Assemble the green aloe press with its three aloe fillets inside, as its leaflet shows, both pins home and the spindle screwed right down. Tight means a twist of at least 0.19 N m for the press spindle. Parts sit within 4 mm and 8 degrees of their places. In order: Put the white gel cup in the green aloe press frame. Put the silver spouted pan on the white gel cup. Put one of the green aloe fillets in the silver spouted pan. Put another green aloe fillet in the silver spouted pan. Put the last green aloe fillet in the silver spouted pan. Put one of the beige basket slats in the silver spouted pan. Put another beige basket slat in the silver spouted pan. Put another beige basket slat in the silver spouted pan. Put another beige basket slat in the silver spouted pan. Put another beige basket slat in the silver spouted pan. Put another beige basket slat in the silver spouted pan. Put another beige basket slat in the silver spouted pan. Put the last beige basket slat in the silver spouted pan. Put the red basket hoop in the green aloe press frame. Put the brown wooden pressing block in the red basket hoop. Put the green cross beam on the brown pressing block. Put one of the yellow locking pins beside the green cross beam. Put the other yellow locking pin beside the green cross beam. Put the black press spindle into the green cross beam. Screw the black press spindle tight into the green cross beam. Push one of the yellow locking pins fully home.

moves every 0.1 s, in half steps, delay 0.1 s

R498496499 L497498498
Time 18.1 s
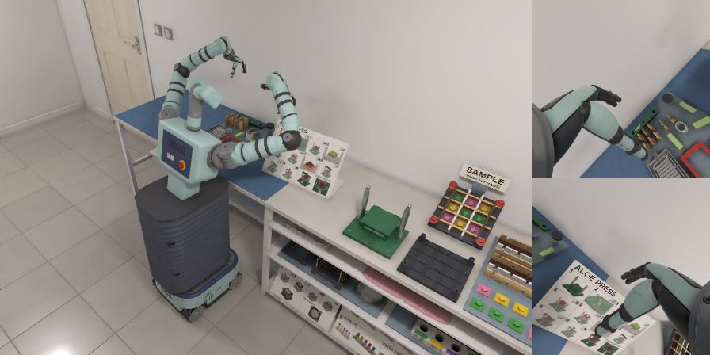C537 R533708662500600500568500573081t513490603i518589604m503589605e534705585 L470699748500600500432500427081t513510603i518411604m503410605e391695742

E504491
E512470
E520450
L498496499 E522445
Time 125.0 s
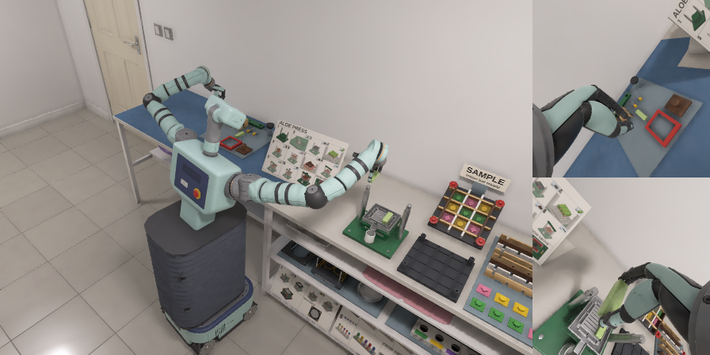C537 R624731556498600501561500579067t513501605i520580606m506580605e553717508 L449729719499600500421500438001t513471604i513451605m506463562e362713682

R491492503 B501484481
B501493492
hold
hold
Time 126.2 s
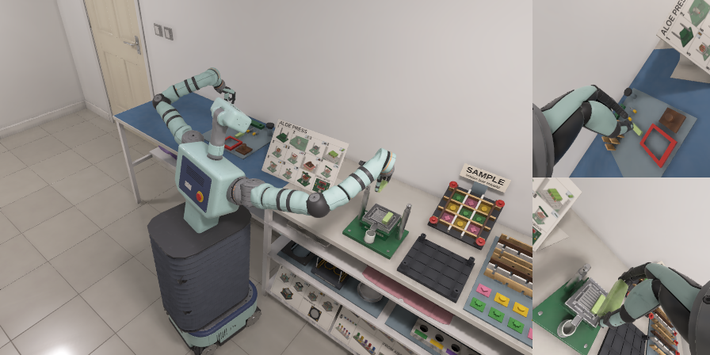C537 R627731544499600501565500576067t513501605i520580606m506580605e554717495 L460730714500600500418500442001t513471604i513451605m506463562e375713681

R520568517
R527588524
R530598528
R530600528
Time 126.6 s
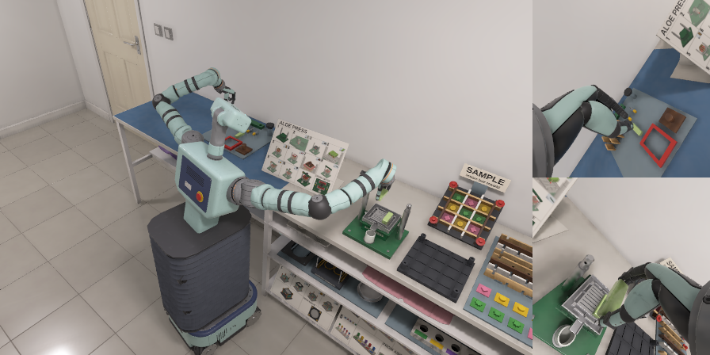C537 R632747548499600500564501576067t513501605i520580606m506580605e556720496 L460730714500600500418500442001t513471604i513451605m506463562e375713681

R530598528
R529594525
R523574519
R515550514
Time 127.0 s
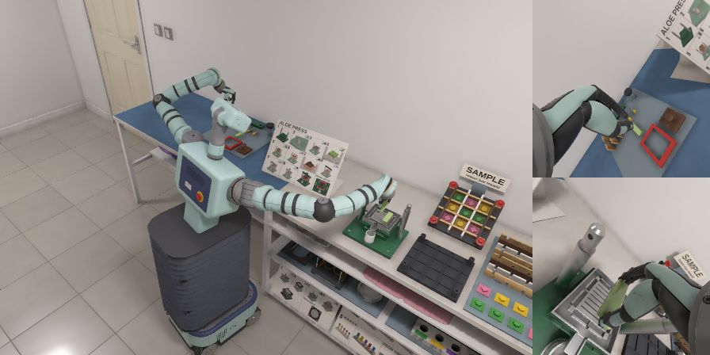C537 R639769554498600500564501577067t513501605i520580606m506580605e561727500 L460730714500600500418500442001t513471604i513451605m506463562e375713681

R505524508
hold
hold
R498496499
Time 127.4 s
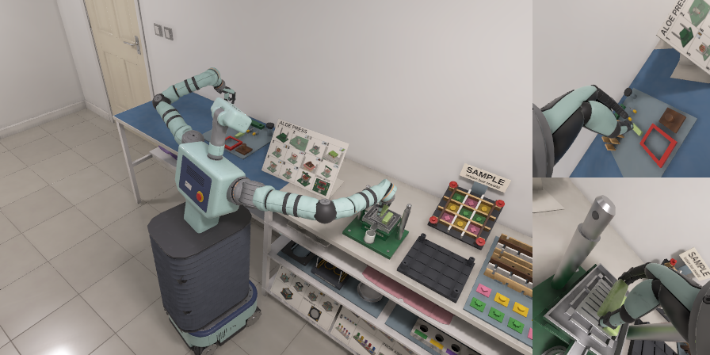C537 R641774555499600500565500576067t513501605i520580606m506580605e563731503 L460730714500600500418500442001t513471604i513451605m506463562e375713681

R500498500
R498508499503502499500
R498516499
R498520499
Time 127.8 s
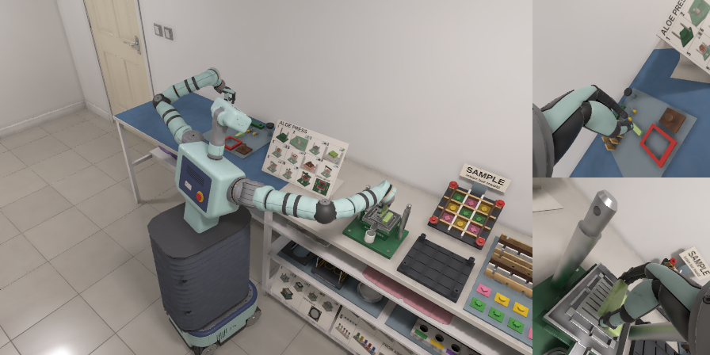C537 R641776555499600501565499576067t513501605i520580606m506580605e563731502 L460730714500600500418500442001t513471604i513451605m506463562e375713681

R498520499
R499514497
R502508494
R502504494
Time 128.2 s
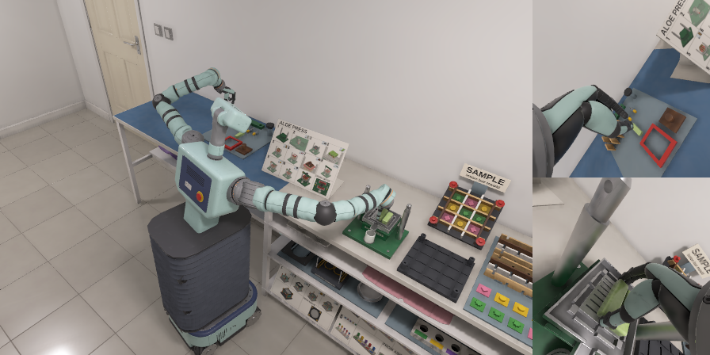C537 R641780555499600502565499576067t513501605i520580606m506580605e563733502 L460730714500600500418500442001t513471604i513451605m506463562e375713681

R499502497
hold
hold
Rt500511500i500496500m499494500
Rt501500500i500499500m500499500
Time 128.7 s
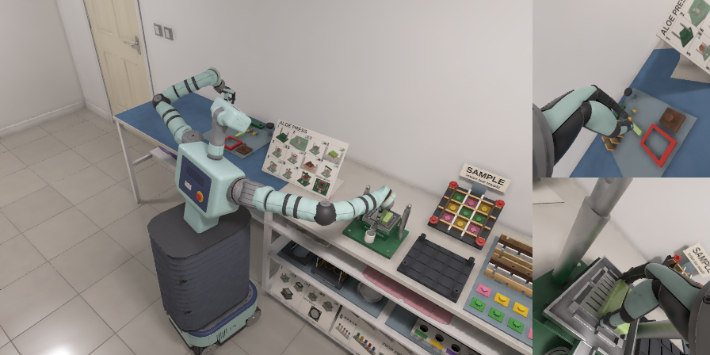C537 R642781555499600502565499576067t513500605i520580606m506580605e563734503 L460730714500600500418500442001t513471604i513451605m506463562e375713681

Rt500499500i500501500m500501500
Rt500499500i500502500m500502500
Rt500499500m500502500
Rt500498500i500503500m500503500
R498496499i500501500
Rt500498500i500501500m500503500
Rt500498500i500501500
Rt500498500
Rt500498500
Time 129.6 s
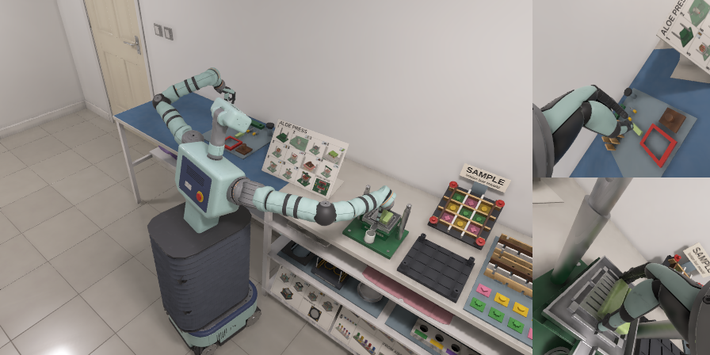C537 R642781555499600502565499576079t513494605i521585605m506585605e563734502 L460730714500600500418500442001t513471604i513451605m506463562e375713681

hold
R498486499
R497470501e501486506
R496450507502506501500
R492428521503514502500
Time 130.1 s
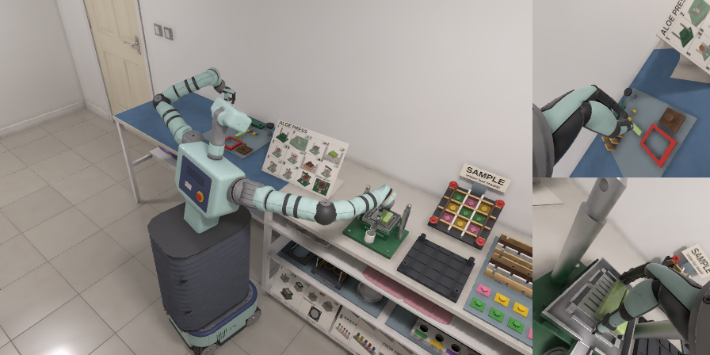C537 R642779555499600502565499576080t513493604i520585606m506586605e563732503 L460730714500600500418500442001t513471604i513451605m506463562e375713681

R488412530505520503500
R486406534505524503500
R487404536505526503500
R485402538507526504500
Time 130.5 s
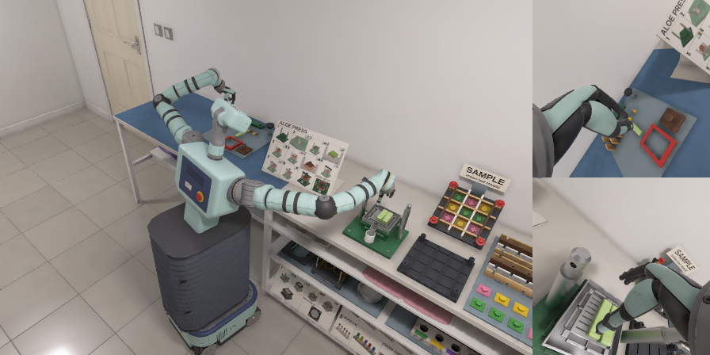C537 R640761561497600505575499566080t513493604i520585606m506586605e563726504 L460730714500600500418500442001t513471604i513451605m506463562e375714681

R485402538507526504500
R485404538505526503500
R487418532505522503500
R489440521503516502500
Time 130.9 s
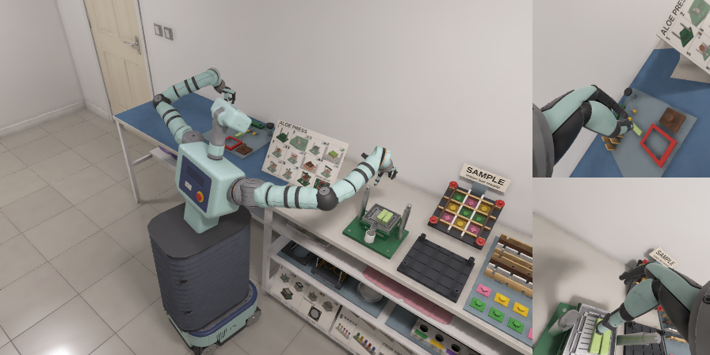C537 R638740569496599510587499549080t513493604i520585606m506586605e564720510 L460730714500600500418500442001t513471604i513451605m506463562e375714681

R493464512502510501500
R497484505
hold
hold
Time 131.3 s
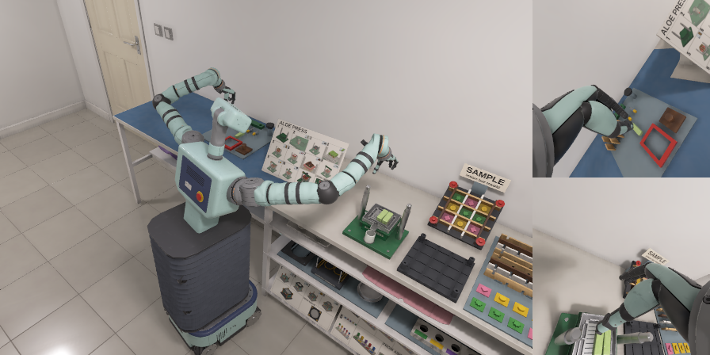C537 R636732573496599512591499542080t513493604i520585606m506586605e565718514 L460730714500600500418500442001t513471604i513451605m506463562e375714681

hold
R497496498
B500501502
B500506509
B499512520
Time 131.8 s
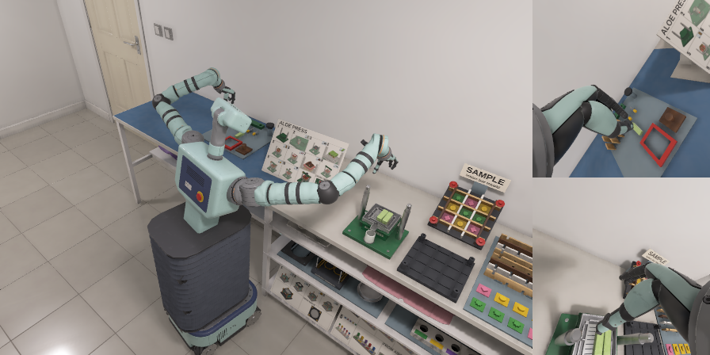C537 R636732574496599512591499542080t513493604i520585606m506586605e565718514 L459729714500600500419500442001t513471604i513451605m506463562e374714681

B498519531
B497525540
B496530549
B495535558
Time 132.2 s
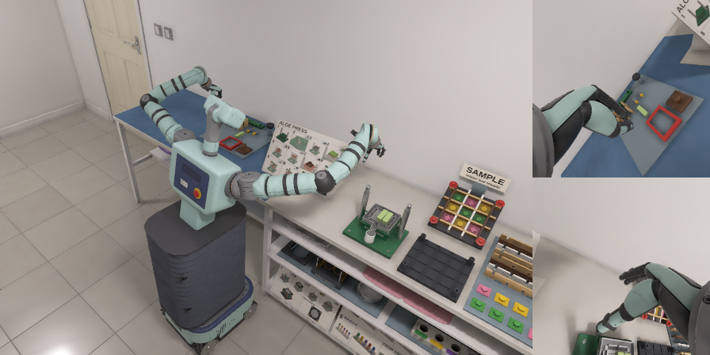C537 R627732601494599512586499552080t513493604i520585606m506586605e563718531 L436730722500600500425500434001t513471604i513451605m506463562e359714680

B495539564
B494542569
B494545574
B493547577
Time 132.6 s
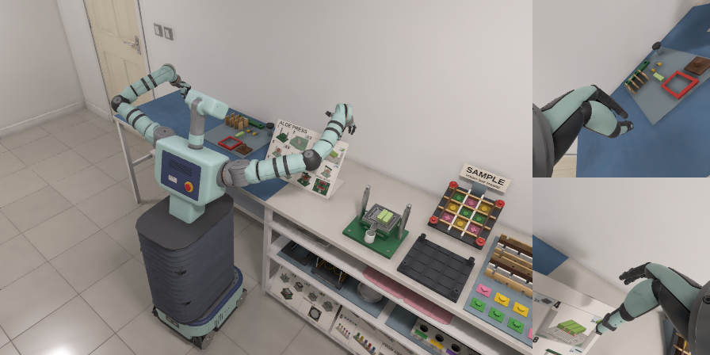C537 R603732650492599510573499568080t513493604i520585606m506586605e554718566 L391730730500600500440500420001t513471604i513451605m506463562e325714674

B493548579
B493547579
B493546577
B494545573
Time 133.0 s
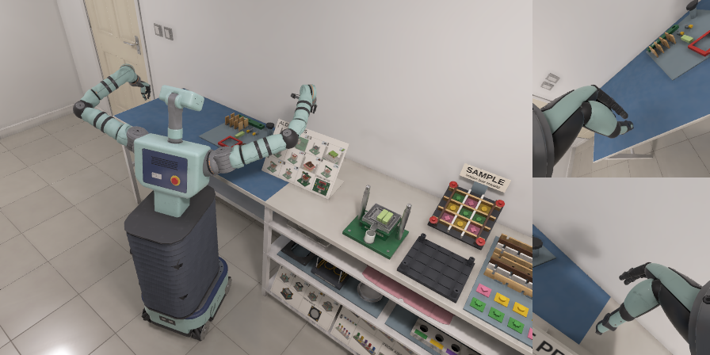C537 R560732700490599508555499583080t513493604i520585606m506586605e534718607 L336730727500600500461500408001t513471604i513451605m506463562e286714656

B494542569
B494538564
B496534556
B497529548
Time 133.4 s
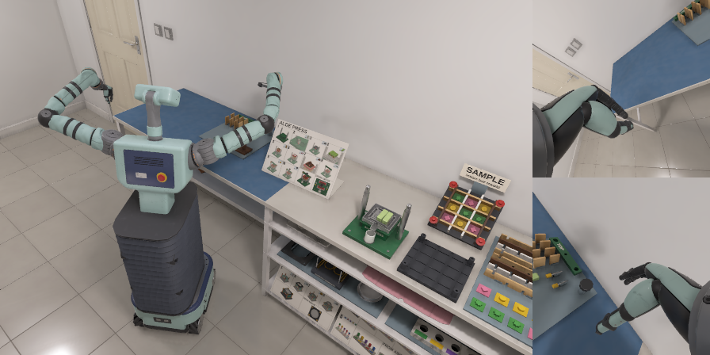C537 R516732733489599506537499593080t513493604i520585606m506586605e508718638 L290730714500600500481500402001t513471604i513451605m506463562e255714634

B497523538
B498518528
B499512518
B499505508
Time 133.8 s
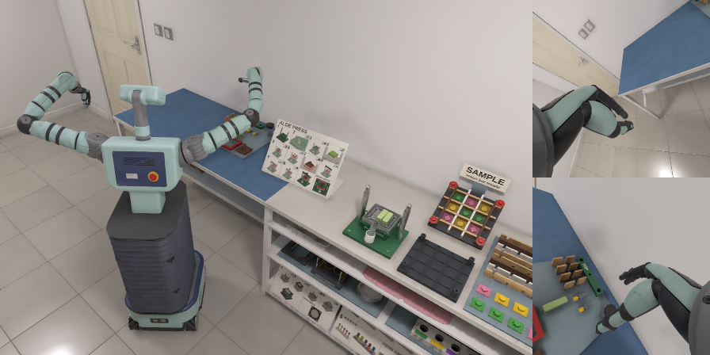C537 R490732747488599505527499596080t513493604i520585606m506586605e490718653 L268730704500600500491500400001t513471604i513451605m506463562e240714619

hold
hold
hold
R498496498
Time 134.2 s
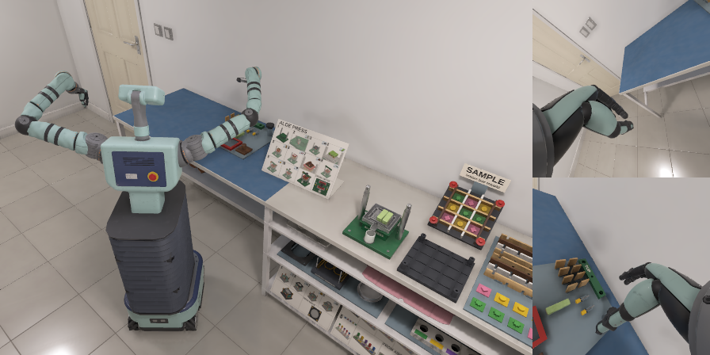C537 R489732748488599505526499597080t513493604i520585606m506586605e488718655 L268729703500600500492500400001t513471604i513451605m506463562e238714616

hold
hold
hold
hold
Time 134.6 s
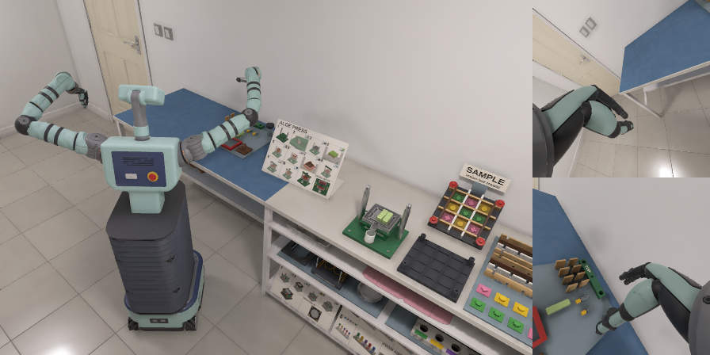C537 R489732748488599505526499597080t513493604i520585606m506586605e488718655 L267730703500600500492500400001t513471604i513451605m506463562e238714616

R496514499500504502500t500501500m500499500
R488534502500508502500
R481560507500512502500
R473582510503516504500
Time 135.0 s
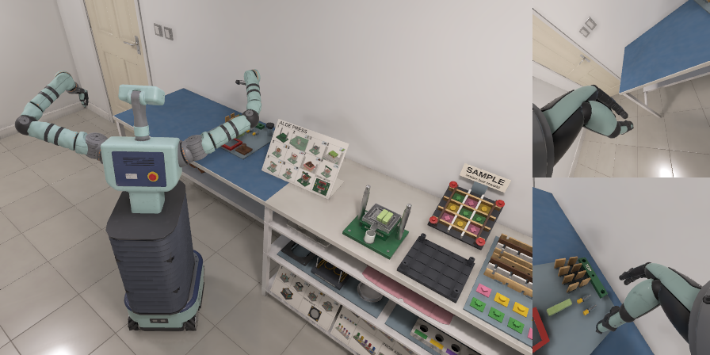C537 R487738749487599505530499595078t513494604i520585606m506585605e489719654 L267730703500600500492500400001t513471604i513451605m506463562e238714616

R471592510503518506500
R471594510503518506500
R469592510503518506500
R469592510503518506500
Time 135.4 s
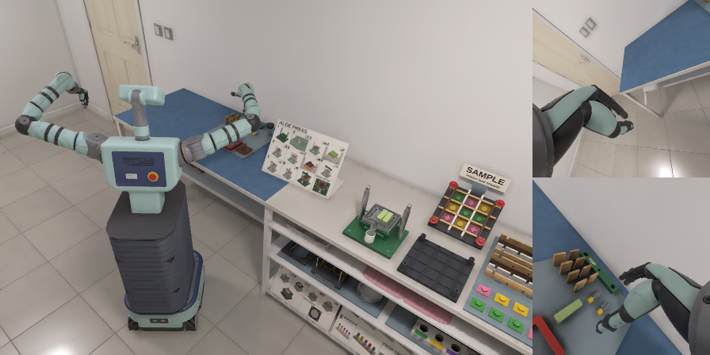C537 R481759752485598509543498590078t513494604i520585606m506585605e491724653 L267730703500600500492500400001t513471604i513451605m506463562e238714616

R469592510503518506500
R471592510501520506500
R471592510503520504500e486530528
R471588510503518504500
